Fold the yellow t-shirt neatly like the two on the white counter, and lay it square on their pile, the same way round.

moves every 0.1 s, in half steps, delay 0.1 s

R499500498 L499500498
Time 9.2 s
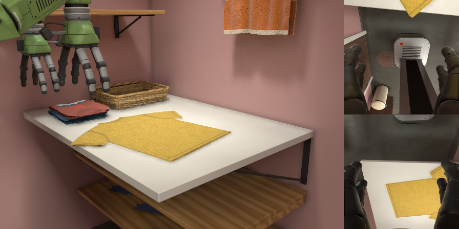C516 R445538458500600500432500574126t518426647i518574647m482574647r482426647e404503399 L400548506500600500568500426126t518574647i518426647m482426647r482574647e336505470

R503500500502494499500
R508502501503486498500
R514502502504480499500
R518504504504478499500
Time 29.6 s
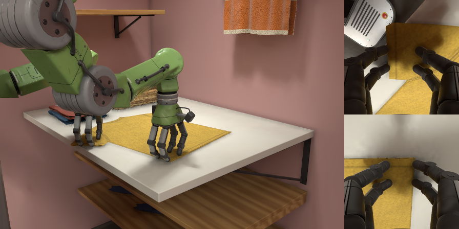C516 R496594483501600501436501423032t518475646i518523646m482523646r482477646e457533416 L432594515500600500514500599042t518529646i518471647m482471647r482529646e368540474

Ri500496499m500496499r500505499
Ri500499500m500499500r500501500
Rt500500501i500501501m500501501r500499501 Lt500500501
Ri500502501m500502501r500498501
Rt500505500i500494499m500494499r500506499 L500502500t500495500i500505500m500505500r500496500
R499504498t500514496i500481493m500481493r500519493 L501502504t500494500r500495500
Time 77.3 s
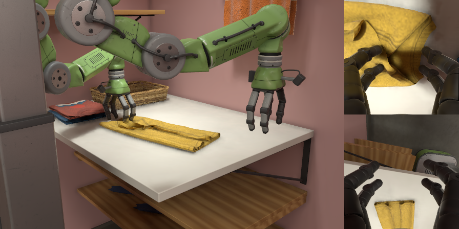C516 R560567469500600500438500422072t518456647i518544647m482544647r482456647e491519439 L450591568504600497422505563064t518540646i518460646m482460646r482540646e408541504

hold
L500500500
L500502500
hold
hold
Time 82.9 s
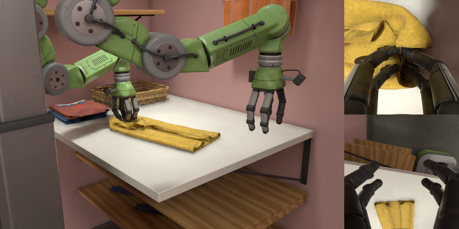C516 R561567469500600500438500422072t518456647i518544647m482544647r482456647e491519439 L456593563504600497422505563000t518505647i518489646m482490646r482506647e408542504

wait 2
L499496498
L500492497498498501500
L500488497
L500482497501500502500
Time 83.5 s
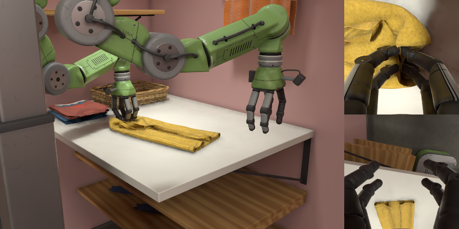C516 R561567469500600500438500422072t518456647i518544647m482544647r482456647e491519439 L456592563503600497422505562000t518505647i518489646m482490646r482506647e408542505

L502474496502500503500
L502470496502500503500
L505466493502500503500
L507466492504500505500
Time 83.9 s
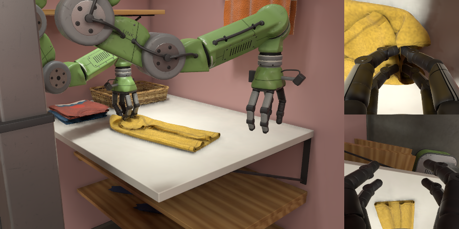C516 R561567469500600500438500422072t518456647i518544647m482544647r482456647e491519439 L456586563501600498422502562000t518505647i518489646m482490646r482506647e409540505

L508466491504500505500
L511466491502500503500
L513466487502500503500
L514468486502500503500
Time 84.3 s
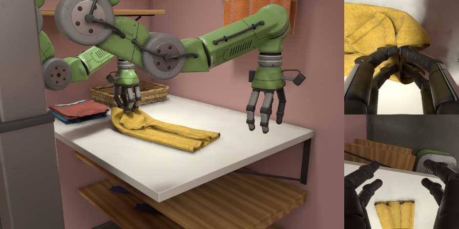C516 R561567469500600500438500422072t518456647i518544647m482544647r482456647e491519439 L459579561499600501422499562000t518505647i518489646m482490646r482506647e409538506

L513470487502500503500
L513474487502500503500
L513478487502500503500
L511480489502500503500
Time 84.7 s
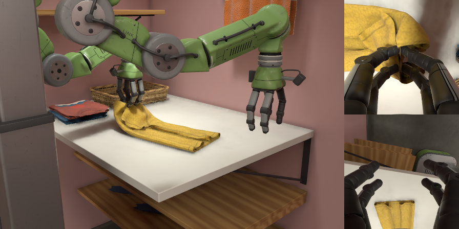C516 R561567469500600500438500422072t518456647i518544647m482544647r482456647e491519439 L462573558496600503422495562000t518505647i518489646m482490646r482506647e411535507

L508484491
L507490492m500534479
L505494496
hold
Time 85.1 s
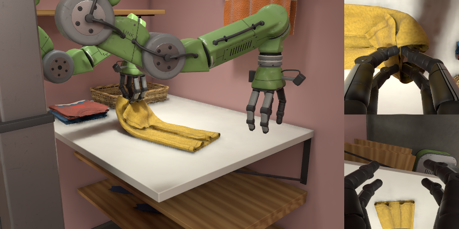C516 R561567469500600500438500422072t518456647i518544647m482544647r482456647e491519439 L464571557495600504422494562000t518505647i518489646m482490646r482506647e411533508

L499498498501500502500
hold
L497500500500500500500
hold
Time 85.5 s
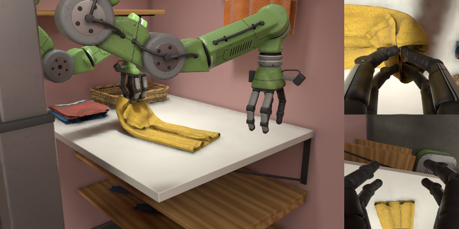C516 R561567469500600500438500422072t518456647i518544647m482544647r482456647e491519439 L464570557494600504422493562000t518505647i518489646m482490646r482506647e412533508

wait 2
L499498498
hold
L500494497
L505486493501500502500
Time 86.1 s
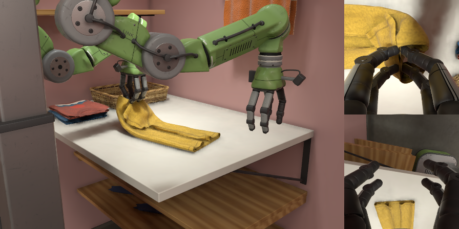C516 R561567469500600500438500422072t518456647i518544647m482544647r482456647e491519439 L464570557495600504422493562000t518505647i518489646m482490646r482506647e412533508

L511480489504500502500
L514480486504502502500
L518482484502500503500
L519482482502500503500
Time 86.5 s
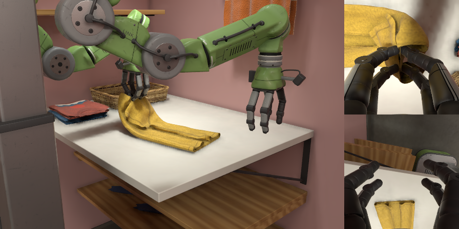C516 R561567469500600500438500422072t518456647i518544647m482544647r482456647e491519439 L467567555493600506422491562000t518505647i518489646m482490646r482506647e413530508

L522482480502500503500
L524482479502500503500
L527482476502500503500
L530482474502500503500
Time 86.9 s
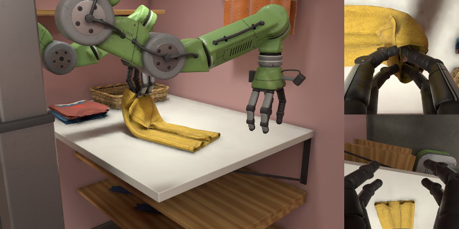C516 R561567469500600500438500422072t518456647i518544647m482544647r482456647e491519439 L472563551490599508422488562000t518505647i518489646m482490646r482506647e416525509

L531484471504500505500
L532486470504500505500
L535488470502500503500
L535492470502500503500
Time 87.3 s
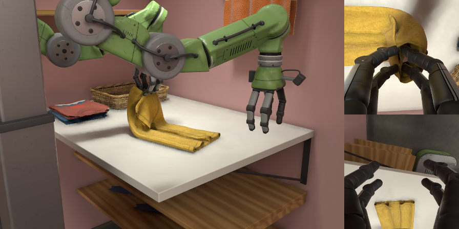C516 R561567469500600500438500422072t518456647i518544647m482544647r482456647e491519439 L479560545486599510423483561000t518505647i518489646m482490646r482506647e420520510

L537494469504500502500
L537496469505500503500
Re500502500 L535500467504500505500e530478499
L534504468502500503500e532482498
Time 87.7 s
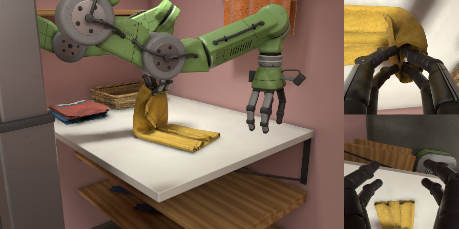C516 R561567469500600500438500422072t518456647i518544647m482544647r482456647e491519439 L487559539483598513424479561000t518505647i518489646m482490646r482506647e426517510

Re501502502 L535506470502500503500e530488497
Re501504502 L532508472502500503500e530492497
L530508474504500502500
L526512475504500502500
